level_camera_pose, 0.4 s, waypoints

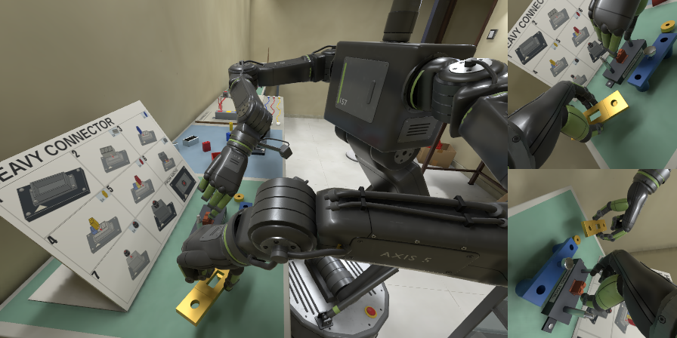R -82 342 410, -46 88 4, -10 0 -99, 24, tips 15 19 125, 15 74 126, 6 43 75, -10 41 66, -21 39 60. L -57 351 239, -4 100 -1, 86 3 -51, 34, tips 15 -22 124, 23 -71 125, 6 -71 125, -10 -43 56, -22 -42 51. Base. Camera 427, 1 51 86, 100 -2 0
R479586353454588504490500401024t500500500i500500500m500500500r500500500l500500500 L486588310496600499586503449034t500500500i500500500m500500500r500500500l500500500 B500500500

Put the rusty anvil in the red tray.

R475596353454589505489500401024l499500500 L486587310496600499586503449019t504464486i498519494m499518493r500501500l501500500
